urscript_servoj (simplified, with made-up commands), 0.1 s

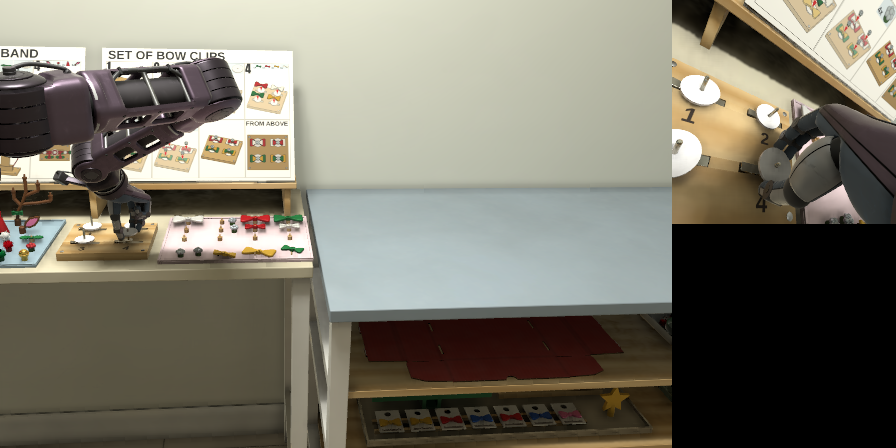R joints 92 28 -127 126 30 -76 119, 429 -56 43, 3 -1 -100, 100 -2 3, 32, tips 13 15 105, 20 60 105, 5 59 105, -9 34 51, -18 34 46. Torso joints 614. Base. Camera -618 -817 578, 88 28 -38, 31 -95 3
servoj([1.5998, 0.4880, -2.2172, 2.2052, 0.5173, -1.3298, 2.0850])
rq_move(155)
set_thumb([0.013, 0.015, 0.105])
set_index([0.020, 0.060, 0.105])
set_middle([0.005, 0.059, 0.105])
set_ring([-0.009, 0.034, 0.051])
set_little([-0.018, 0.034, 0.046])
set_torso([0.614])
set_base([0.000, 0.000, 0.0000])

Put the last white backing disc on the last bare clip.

servoj([1.5824, 0.4711, -2.2424, 2.1820, 0.4896, -1.3165, 2.1083])
rq_move(202)
set_thumb([0.013, 0.021, 0.104])
set_index([0.019, 0.056, 0.105])
set_middle([0.005, 0.058, 0.105])
set_ring([-0.009, 0.035, 0.051])
set_base([0.000, 0.000, -0.0001])
